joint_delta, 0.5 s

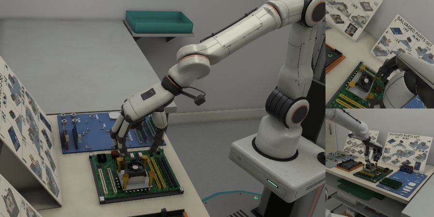R joints 7 1 114 -25 34 16, 627 -80 106, 1 0 -100, 94 -35 1, 67, tips 22 22 177, 34 110 178, 9 108 178, -14 57 93, -30 55 84. Torso joints 357. Base. Camera 1209 690 791, -56 -66 -49, -80 60 11

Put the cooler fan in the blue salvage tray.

R460547448461525547496t500502500i500498500m500500500r501500499l500500499 B500500500
